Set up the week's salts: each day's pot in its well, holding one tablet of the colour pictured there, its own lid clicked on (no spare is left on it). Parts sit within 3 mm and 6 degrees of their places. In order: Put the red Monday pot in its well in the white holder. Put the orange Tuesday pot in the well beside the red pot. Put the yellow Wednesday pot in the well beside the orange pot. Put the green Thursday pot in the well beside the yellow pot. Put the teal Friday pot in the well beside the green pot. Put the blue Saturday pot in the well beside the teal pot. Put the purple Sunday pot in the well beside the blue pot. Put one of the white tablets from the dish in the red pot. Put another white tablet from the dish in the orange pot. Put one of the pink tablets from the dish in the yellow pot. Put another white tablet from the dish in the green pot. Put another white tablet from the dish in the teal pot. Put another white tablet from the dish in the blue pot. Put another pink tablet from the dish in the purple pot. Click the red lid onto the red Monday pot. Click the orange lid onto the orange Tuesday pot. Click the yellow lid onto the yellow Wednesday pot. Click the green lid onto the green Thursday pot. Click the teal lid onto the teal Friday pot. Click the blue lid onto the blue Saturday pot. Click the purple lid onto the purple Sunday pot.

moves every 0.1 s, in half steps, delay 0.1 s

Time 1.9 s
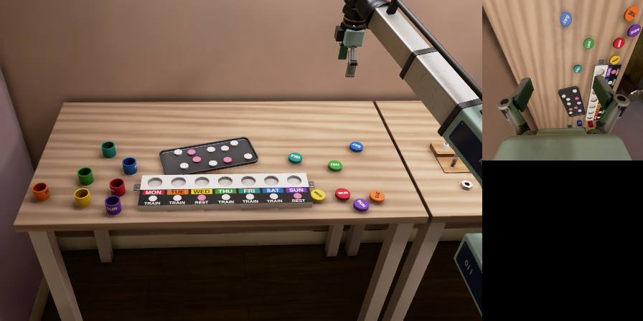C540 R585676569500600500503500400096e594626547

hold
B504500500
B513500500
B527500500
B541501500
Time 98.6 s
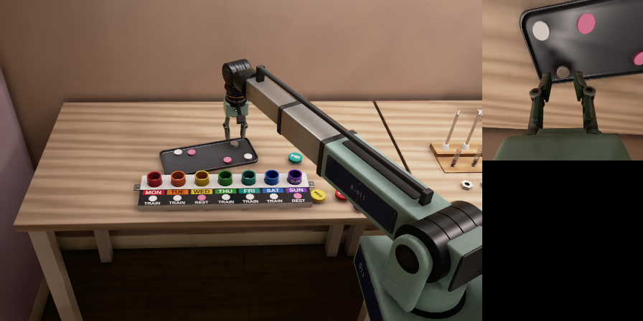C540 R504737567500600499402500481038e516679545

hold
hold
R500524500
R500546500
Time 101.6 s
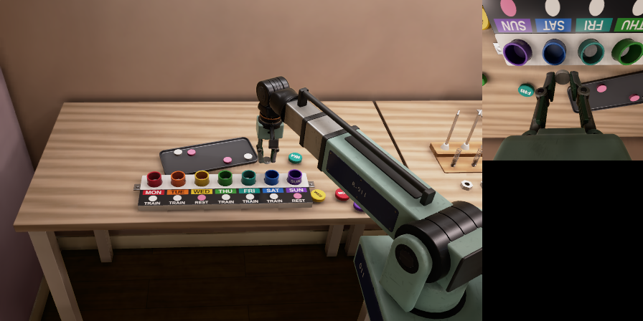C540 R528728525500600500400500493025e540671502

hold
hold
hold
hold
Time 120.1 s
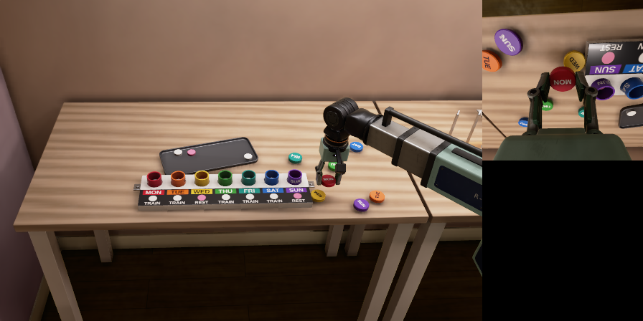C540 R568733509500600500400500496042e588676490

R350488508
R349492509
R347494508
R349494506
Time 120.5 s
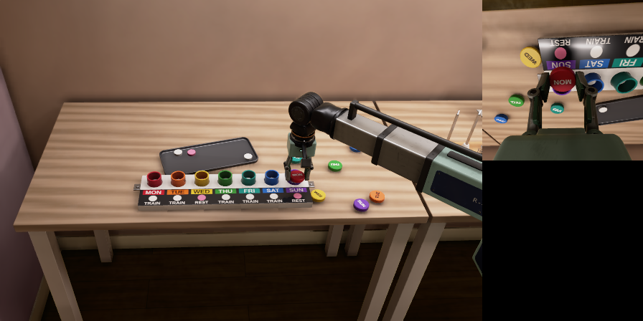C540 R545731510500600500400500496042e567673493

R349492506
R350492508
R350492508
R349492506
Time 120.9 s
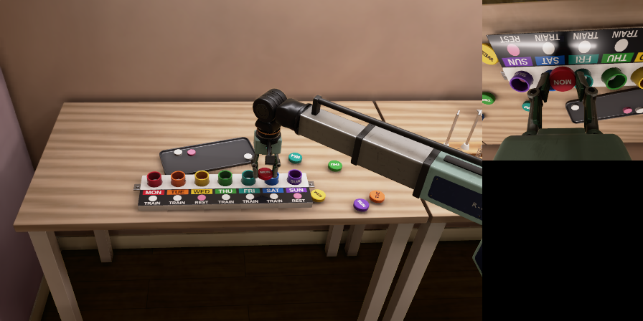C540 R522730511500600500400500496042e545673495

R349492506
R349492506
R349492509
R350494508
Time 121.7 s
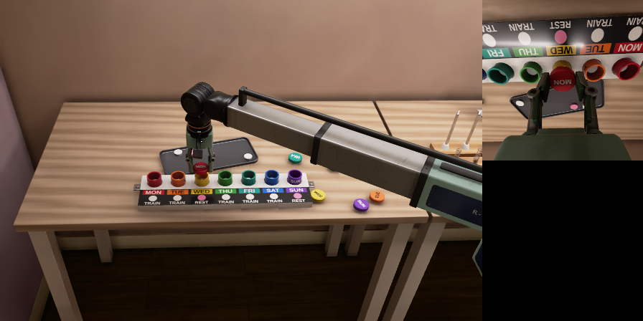C540 R476727514500600500400500496042e500671500

R353496507
R360500508
R383508506
R410516505
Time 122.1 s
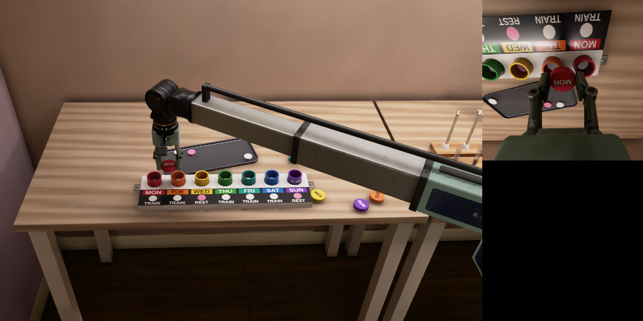C540 R453727515500600500400500495042e478670502

R445514503
hold
hold
hold
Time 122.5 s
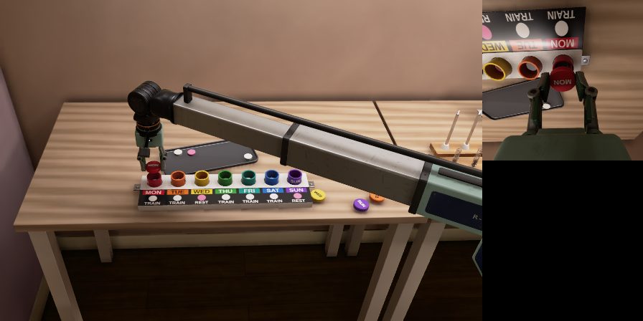C540 R444729515500600500400500496042e466672504

hold
R500520500
R501538498
R501546498
R500544500
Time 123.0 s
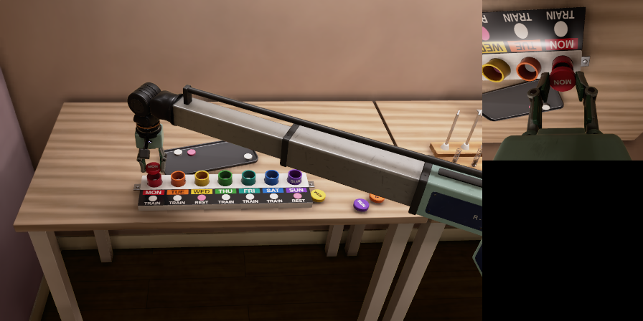C540 R444731515500600500400500496042e466674504

R500544500
R500548500
R500542500
hold
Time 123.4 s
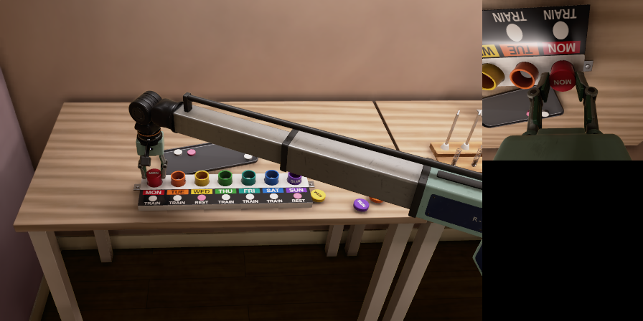C540 R444736515500600500400500496042e466679504

R500522500
R500502500
R500490500
R500484500
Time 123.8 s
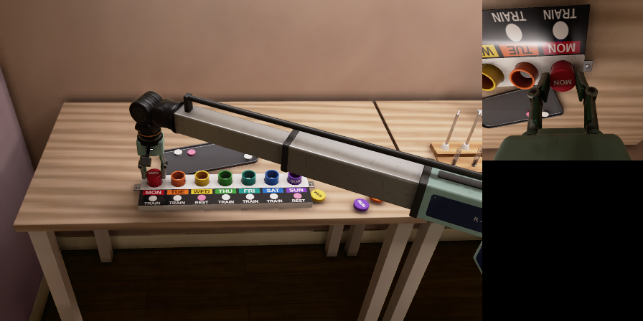C540 R444736515499600500400499495042e466679503

R500482500
hold
hold
hold
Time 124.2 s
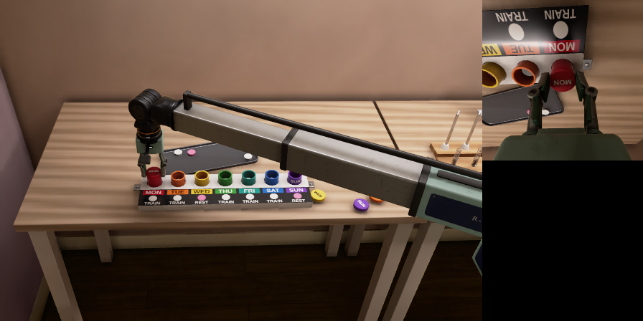C540 R444734515500600500400500496042e466677503

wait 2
R500508497
R500516497
R500520497
R501518498500500500513
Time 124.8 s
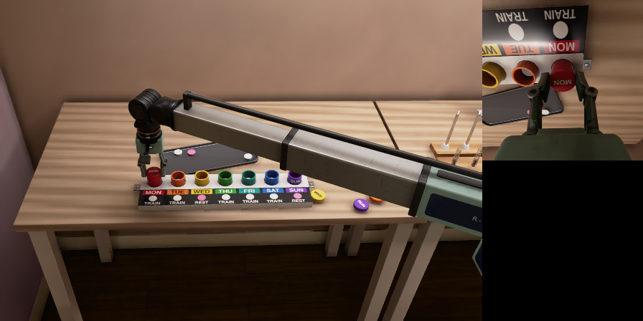C540 R444735515500600500400500496042e466677503

hold
hold
R499502502
hold
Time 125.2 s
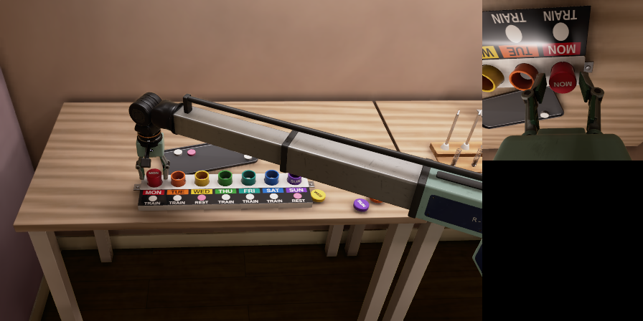C540 R444737515500600500400500495055e466679503

hold
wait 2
R500480500
R506460499
R535448498
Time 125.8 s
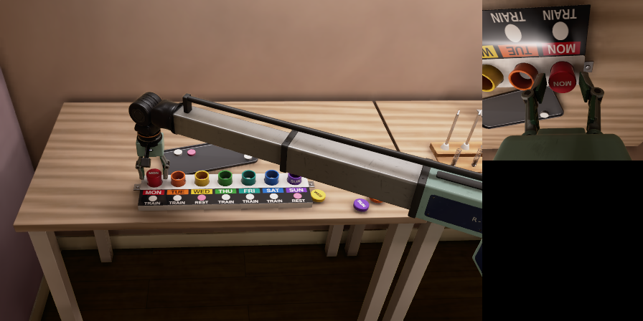C540 R444737515500600500400500496056e466679503

R572452495500502500508
R609468495500504500500
R633484491500506500500
R645498491
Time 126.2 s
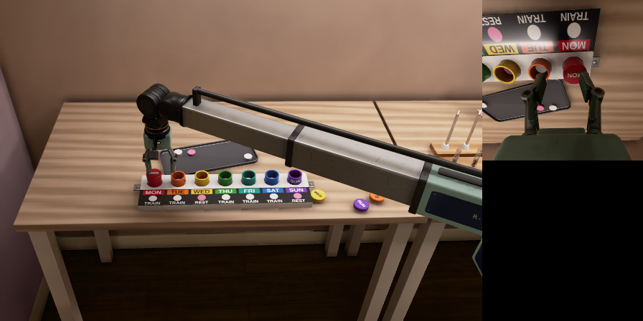C540 R452729515500600500400500496062e474672502

R650504492498506499500
R651506491
R653506492500506500500
R653506492500506500500
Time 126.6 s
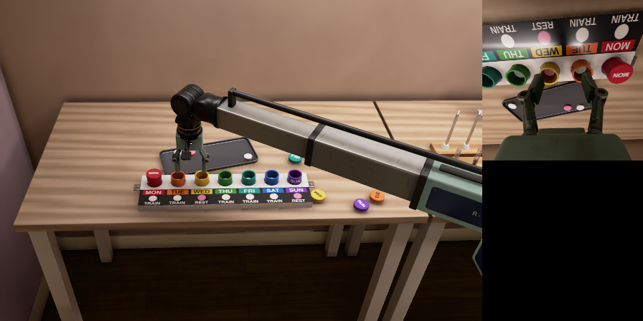C540 R475729513500600500400500499063e496672500

R651506491
R651506491501506498500
R651508491
R653508492501506498500
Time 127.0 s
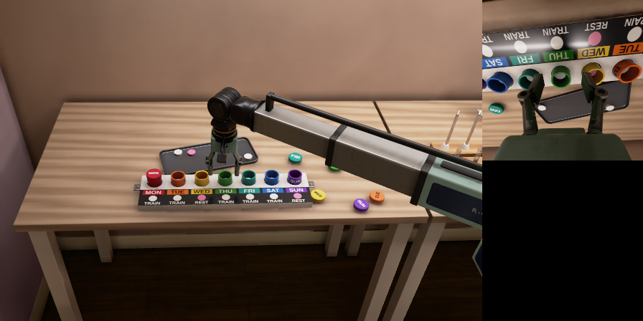C540 R498730512499600500400499502063e519673498

R653506492
R651506491498506499500
R651506491
R651508491498506499500
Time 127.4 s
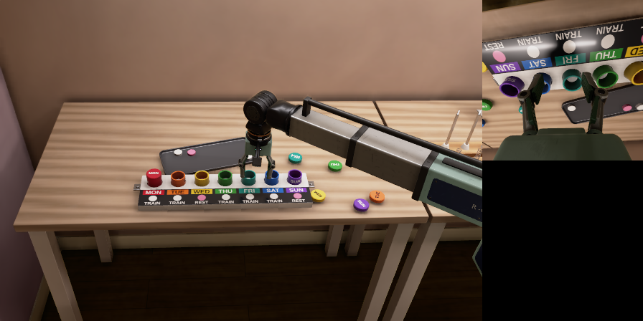C540 R522731511500600500400500505063e542674495

R651508491500506500500
R653506492500506500500
R652506489
R651506491501504498500
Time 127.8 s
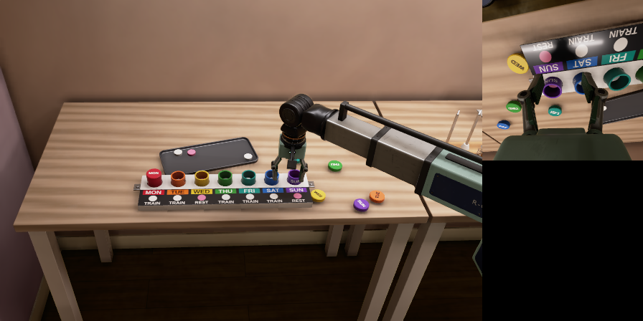C540 R545732509499600500400499508063e564675493

R651506491501506498500
R651506491
R651506491498506499500
R651506491498506499500
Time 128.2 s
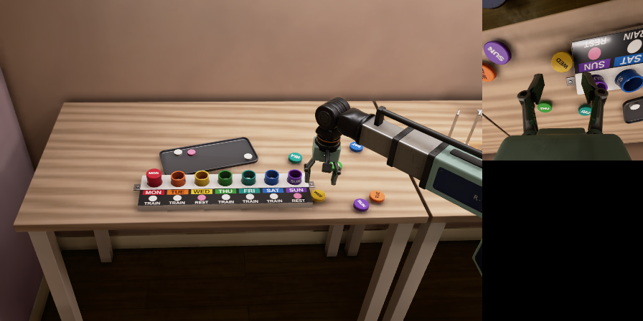C540 R568733508499600500401499510063e585675489

R651508491
R648510491501506498500
R643512492
R619518492501506498500
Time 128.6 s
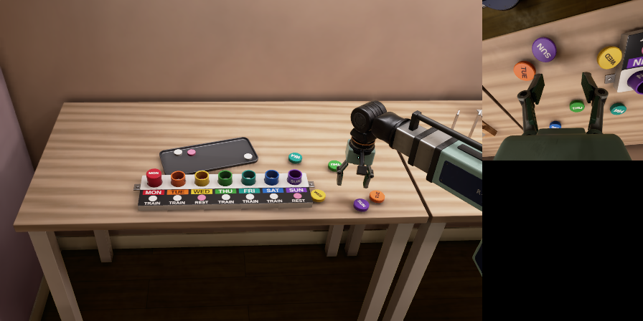C540 R592734507499600500401500513063e606676486

R589522494
R554520495
R527512499
hold
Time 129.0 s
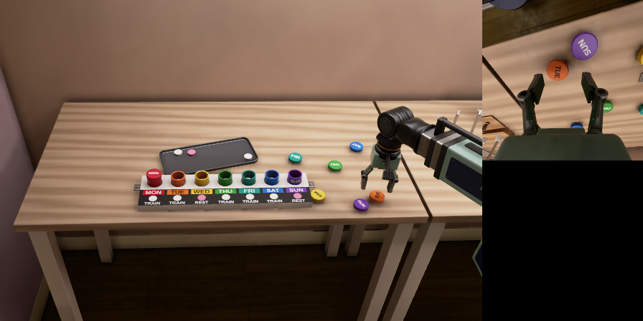C540 R608737506500600500401500516063e620678484

hold
hold
hold
R502526501
R503548503
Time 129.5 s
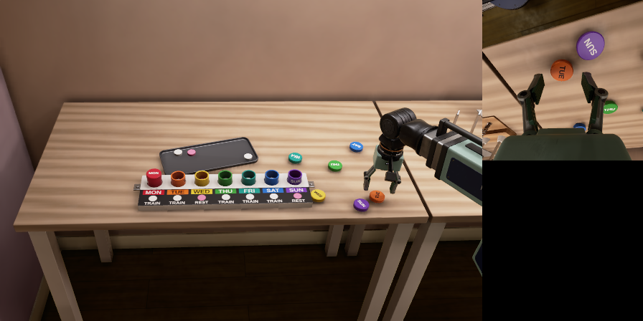C540 R609738506500600500401500516063e621679484

R503554503
R503540503
R503522500
hold
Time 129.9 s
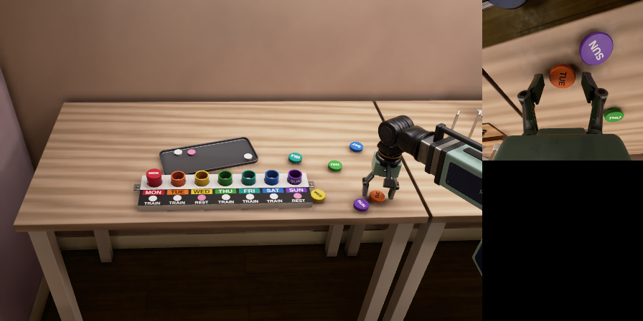C540 R609745506500600500401500516064e621684484

R500504500
R500502500500500500470
hold
hold
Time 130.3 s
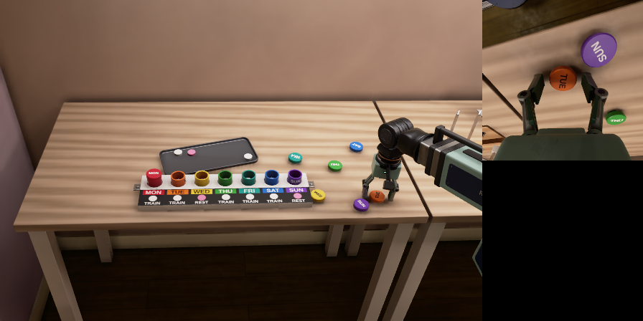C540 R609746506500600500401500516064e621685484

hold
hold
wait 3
R496478499
R487458500
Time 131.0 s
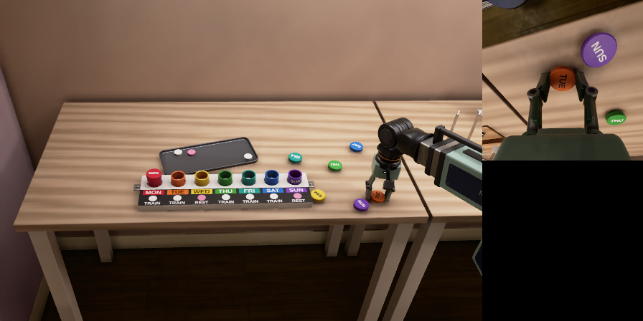C540 R609746506500600500401500516043e621685484

R456438502
R422434505500498500500
R386446509500496500500
R362464509500494500500
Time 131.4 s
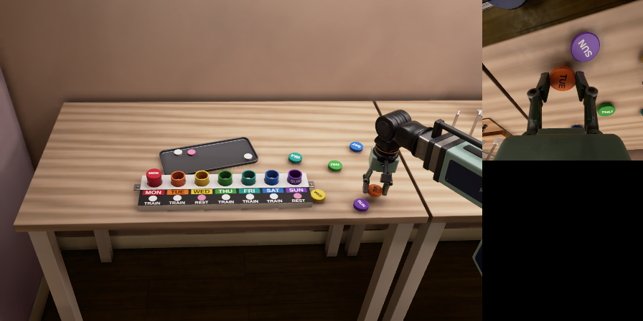C540 R605739506500600500401500516043e617679485

R349478509499494502500
R343486510499494502500
R343488510499494502500
R342490511499494502500
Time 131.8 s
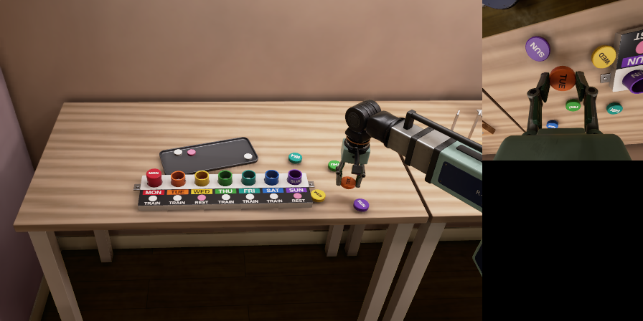C540 R583734508501600500401500513043e598676488

R343490510500494500500
R342490508500494500500
R342490508500494500500
R340490510500494503500
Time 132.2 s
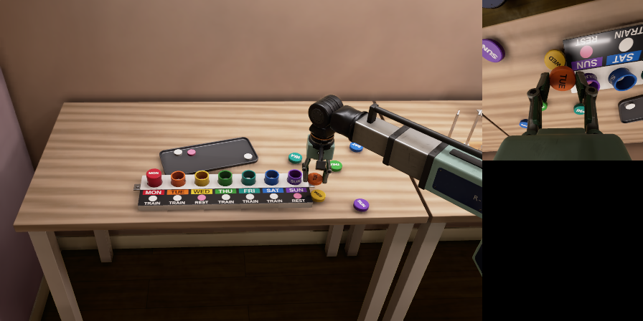C540 R559732509501600500400501510043e576674492

R342490511500494503500
R342488511500494503500
R343488510500494500500
R342488508500494500500
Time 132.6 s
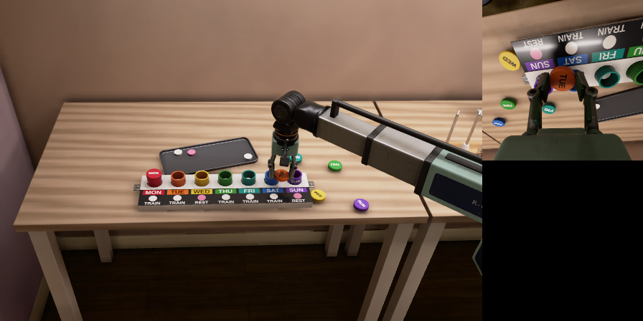C540 R534731511500600500400500506043e553673495

R343490510500494500500
R342490511499494502500
R342490511499494502500
R342490511499494502500
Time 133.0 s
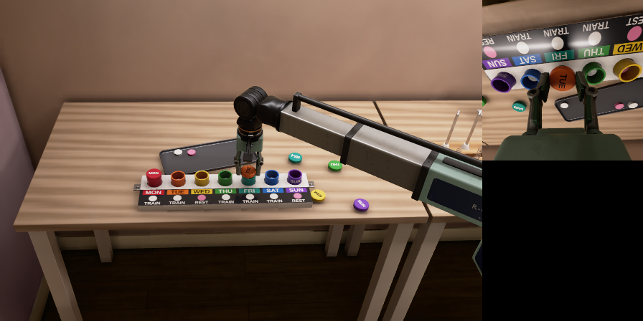C540 R510729513501600500400501503043e530672498

R342490508502494501500
R343490510502494501500
R343490510502494501500
R350492510500494500500
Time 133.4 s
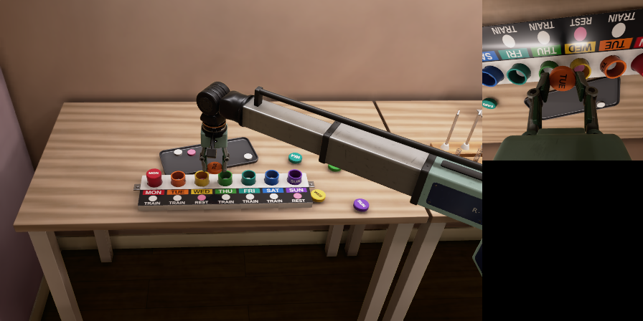C540 R486727514500600500400500500043e507670501

R376504508500494500500
R407514505500494500500
R445516503
hold
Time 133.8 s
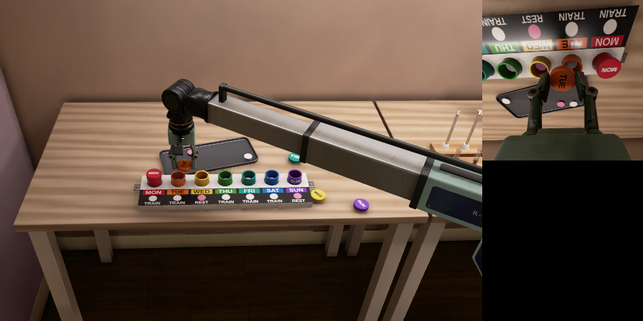C540 R465727516501600500400501497043e486670503

hold
hold
R498500499
hold
hold
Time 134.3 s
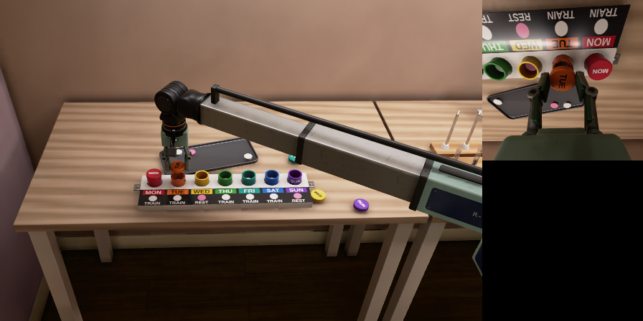C540 R462728516500600500400500496043e483672503

R500500500
R500510500
R500528500
R499542502
R499544502
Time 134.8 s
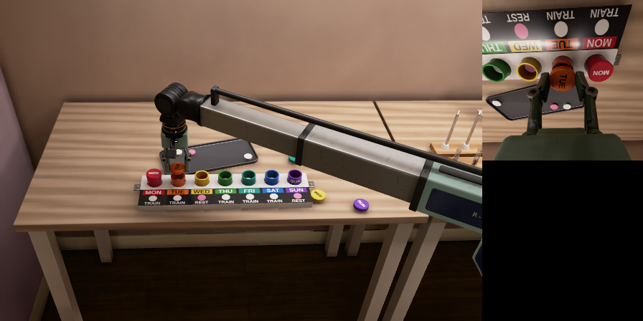C540 R461731516500600500400500496043e483673503

R499544502
R502546501
R502544501
R500540500
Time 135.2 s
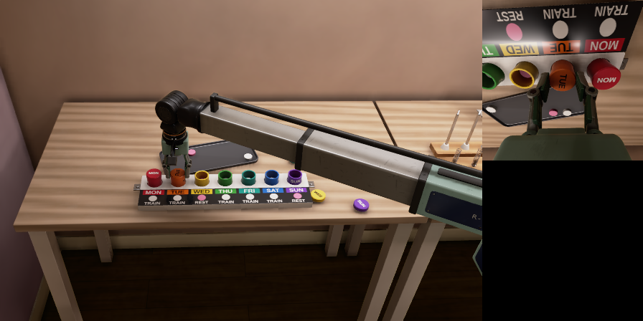C540 R461736516500600500400500496043e483678504

R500530500
R500510500
R500496500
R500486500
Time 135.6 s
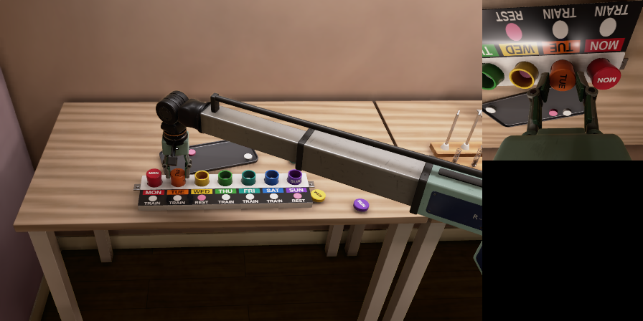C540 R461736516500600500400500496043e483679504

R500484500
R501482498
hold
R500496500
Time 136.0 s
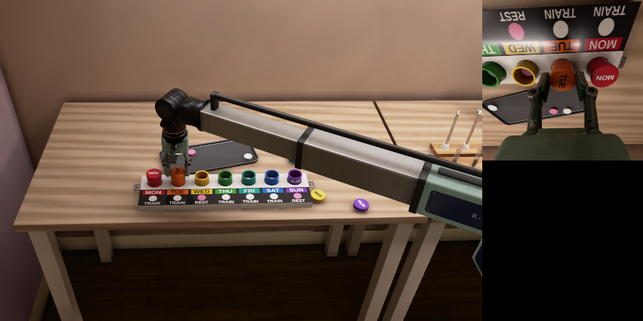C540 R461734516500600500400500496043e483677504

hold
hold
R500508500
R500516500
R500520500
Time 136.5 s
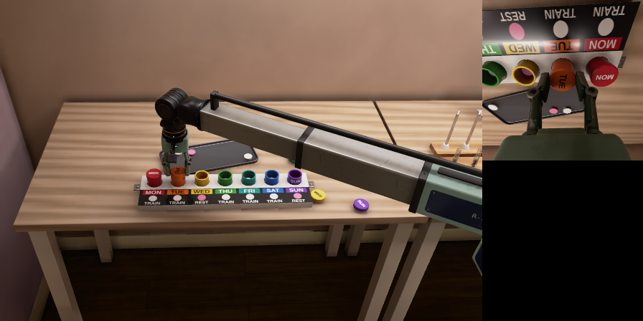C540 R461734516500600500400500496043e483676504

R500516500500500500513
hold
R500506500
hold
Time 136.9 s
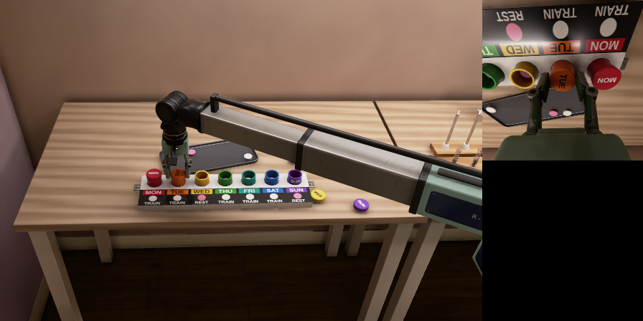C540 R461736516500600500400500496049e483678504

hold
hold
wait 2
R500482500
R506464499500496500500
